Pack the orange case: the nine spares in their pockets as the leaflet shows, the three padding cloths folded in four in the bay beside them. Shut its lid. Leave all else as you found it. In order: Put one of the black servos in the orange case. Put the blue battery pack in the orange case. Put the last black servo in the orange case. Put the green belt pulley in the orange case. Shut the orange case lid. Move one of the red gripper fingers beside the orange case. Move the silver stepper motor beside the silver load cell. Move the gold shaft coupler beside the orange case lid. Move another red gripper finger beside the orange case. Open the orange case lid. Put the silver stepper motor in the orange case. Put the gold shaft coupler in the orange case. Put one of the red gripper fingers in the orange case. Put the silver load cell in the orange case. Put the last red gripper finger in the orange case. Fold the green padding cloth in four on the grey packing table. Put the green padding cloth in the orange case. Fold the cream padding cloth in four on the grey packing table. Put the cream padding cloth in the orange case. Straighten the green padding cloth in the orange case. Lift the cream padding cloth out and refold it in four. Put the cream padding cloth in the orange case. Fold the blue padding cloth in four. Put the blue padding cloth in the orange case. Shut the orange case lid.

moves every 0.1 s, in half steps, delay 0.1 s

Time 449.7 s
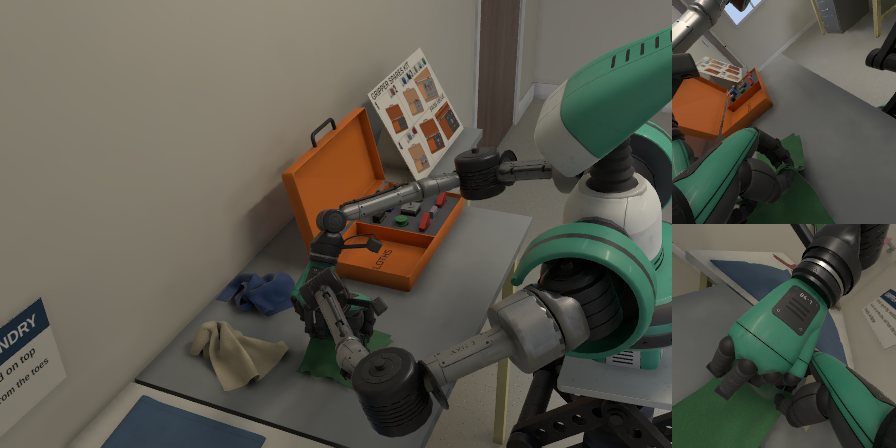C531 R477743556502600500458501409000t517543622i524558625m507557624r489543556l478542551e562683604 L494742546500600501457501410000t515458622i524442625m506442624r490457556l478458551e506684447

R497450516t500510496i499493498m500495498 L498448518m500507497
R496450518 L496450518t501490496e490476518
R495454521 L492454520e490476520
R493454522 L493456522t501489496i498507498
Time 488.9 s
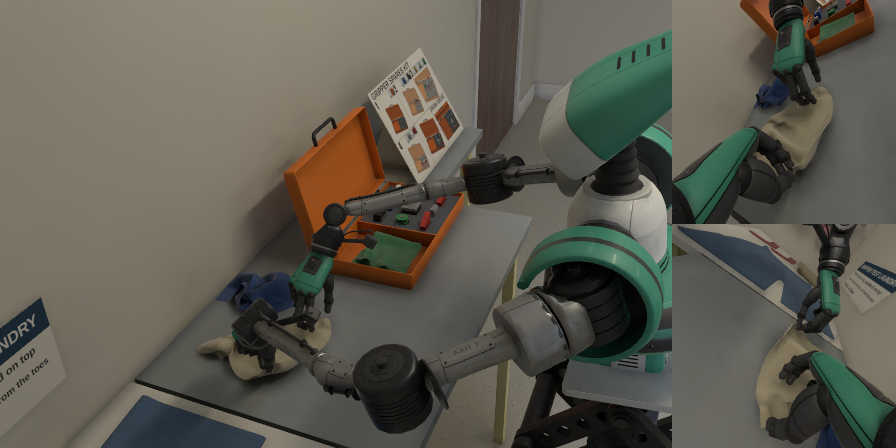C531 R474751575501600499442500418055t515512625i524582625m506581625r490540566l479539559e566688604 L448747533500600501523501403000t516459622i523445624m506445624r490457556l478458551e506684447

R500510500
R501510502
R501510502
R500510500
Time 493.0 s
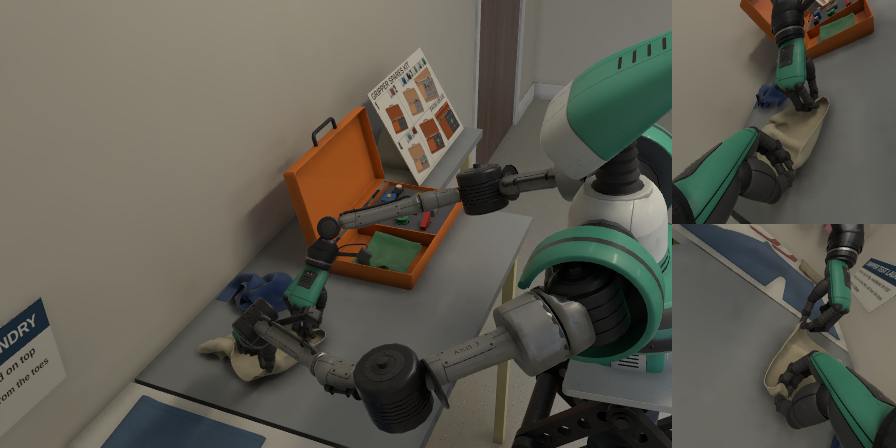C531 R471757570501600499443500418001t516542622i523557624m506557624r490543556l478541551e562689597 L448746533500600501523501403000t516459622i523445624m506445624r490457556l478458551e506684447

Rt501509497i499495499m500495498
Rm500495498
hold
Rt501510497
Ri500495498
hold
Ri499494498m500494497
R502506499i499494498
hold
Rt501510496
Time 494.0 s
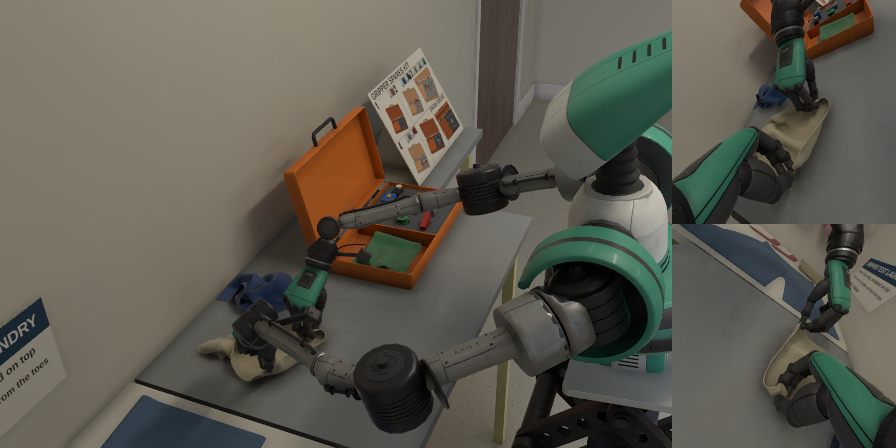C531 R470756570501600500443500418000t516542622i523557625m506557624r490543556l478541551e562689596 L448746533500600501523501403000t516459622i523445624m506445624r490457556l478458551e506684447

R500502500 L500498500
R502498499
R502492499 L500496500
R500488500 L500494500
R501482502 L500492500
R501480502500502500500 L500492500
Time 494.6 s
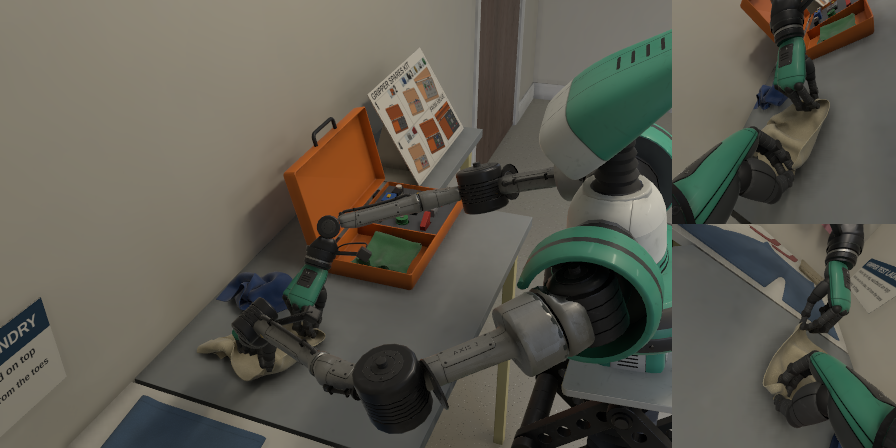C531 R470755570501600500443500418000t516542622i523557625m506557624r490543556l478541551e562689597 L448746533500600501523501403000t516459622i523445624m506445624r490457556l478458551e506683447

R501476504500506500500 L500488500
R500474506500514500500 L500484500500502500500
R499470511500522500500 L499478498500504500500
R500468513500526500500 L502474499498504501500
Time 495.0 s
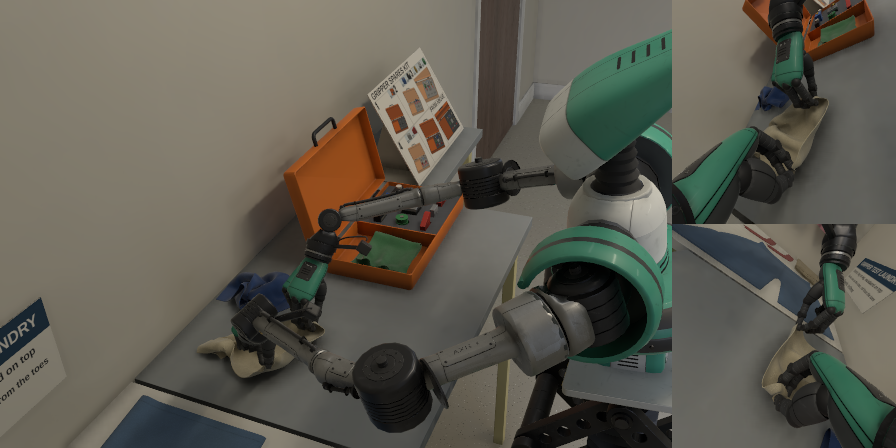C531 R470751571501600500439500421000t516542622i523557625m506557624r490543556l478541551e564688601 L448744533500600501522501403000t516459622i523445624m506445624r490457556l478458551e506683447

R501466515500528500500 L500472500498504501500
R501466515499528498500 L500472500499504498500
R499464515499528498500 L499472498499504498500
R499464515502528499500e511472526 L500470500500504500500
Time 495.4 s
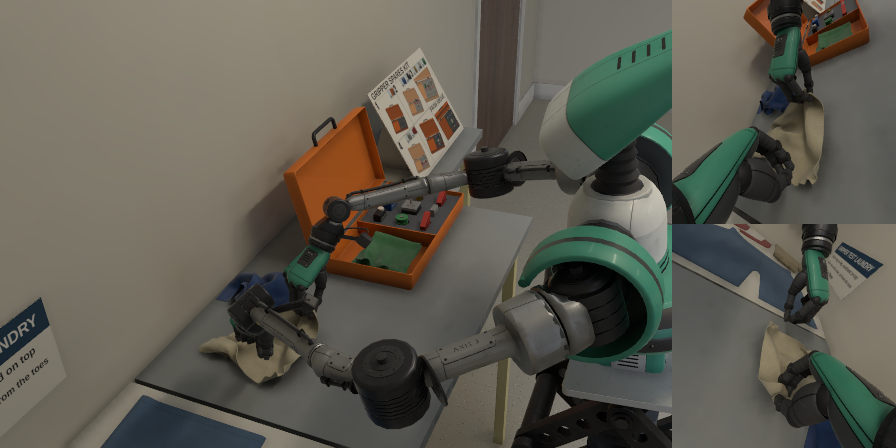C531 R470744574501600500425501434000t516542622i523557625m506557624r490543556l478541551e567685607 L448738533500600500520500402000t516455621i523447624m506447623r490457556l478458551e506681447

R500470513500524500500 L501474502t499505504i501500502m501500503r500502510l501503509
R501482508 L501484502
R501494502500504500500 Lt500503503i500502501m501501502
Lt500499500m500501500
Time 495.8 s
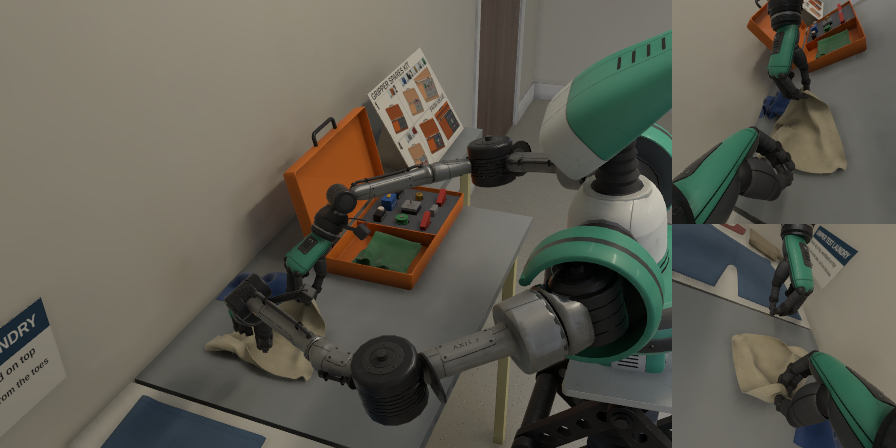C531 R470739576502600499416501446000t516542622i523557625m506557624r490543556l478541551e569681611 L448734533500600501518501402000t515459624i524446626m506447625r490460563l479461557e505679447

Lt501492497i499505498m499504498r500500499l500499499
Lt501486495i498507498m499507497r500500497l501500497
Lt502486495i498507498m499507497r500500498l501500498
L505502503500494500500t501496498i500499500m500498499
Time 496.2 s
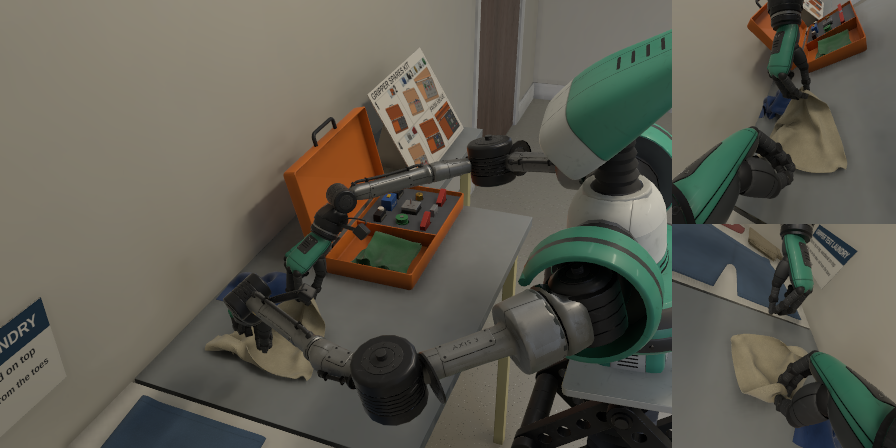C531 R470739576501600500416501446000t516542622i523557625m506557624r490543556l478541551e569681611 L448734533500600500518500402000t515457624i524449625m506449625r490459565l479461558e505679447

L508508504500488500500t500516501i502483501m501482501r500500501l500500501
L513514506500480500500t500530502i502473501m501471501r500500502l500500502
L518518511500474500500t500531501i500477500r500500502
L521522512500470500500i499482499m500484500
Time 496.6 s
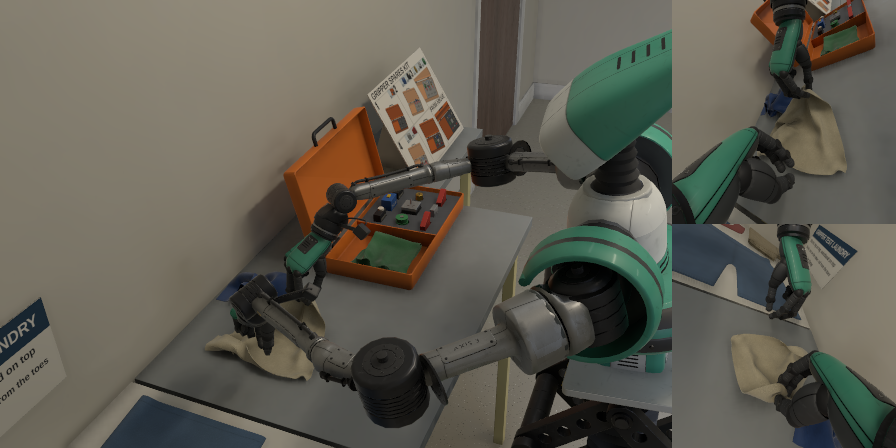C531 R470739576501600500416501446000t516542622i523557625m506557624r490543556l478541551e569681611 L449735534500600501525500403019t515468625i525436626m506434626r490460564l479461558e506679445

L521522512501468502500t500509499r500500501
L521522512501468502500
L521520512503470501500
L518520511502470499500
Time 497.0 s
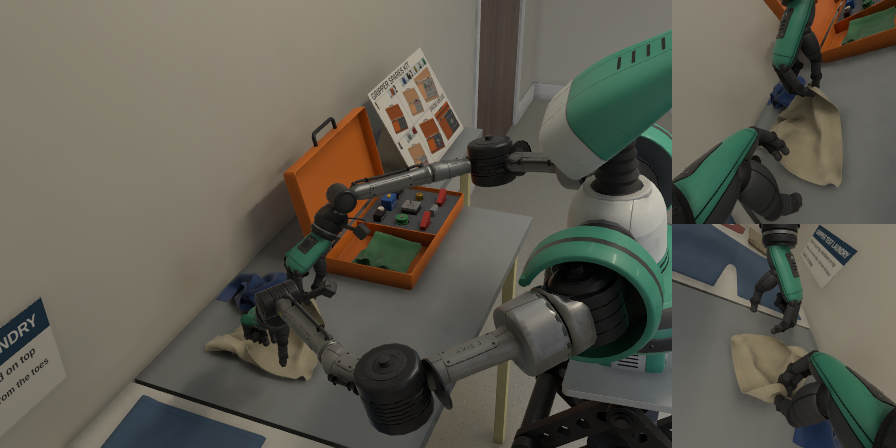C531 R470739576501600500416501446000t516542622i523557625m506557624r490543556l478541551e569681611 L453739536499600501545501411056t515488624i524418626m507418626r490460566l479461559e507680443

L518520511500470500500
L519520513500472500500
L516518511501476502500
L514518510500486500500
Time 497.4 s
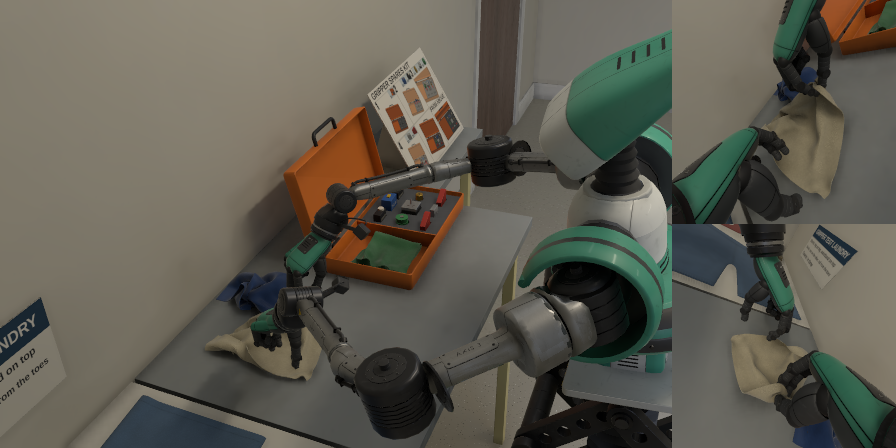C531 R470739576501600500416501446000t516542622i523557625m506557624r490543556l478541551e569681611 L457744539499600502563502422056t515489624i524418625m507418626r490460566l479461559e507681443

L511516509500494500500
L509516508e498500507
L508516506
L506514506
